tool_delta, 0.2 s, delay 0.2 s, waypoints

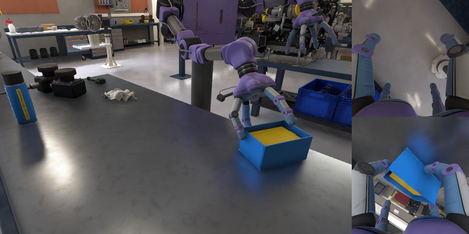R 268 327 584, 19 75 -64, 96 0 29, 157, tips 0 -81 182, 63 0 179, 1 96 183, -109 0 179. L 697 177 1194, 18 95 -26, -71 -5 -70, 195, tips 0 110 179, 110 0 179, 0 -110 179, -110 0 179. Camera 1308, 0 43 90, 100 1 0

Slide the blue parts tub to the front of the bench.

R501500501500499500538t500480500i500500500m498519495r500500500 L500500500
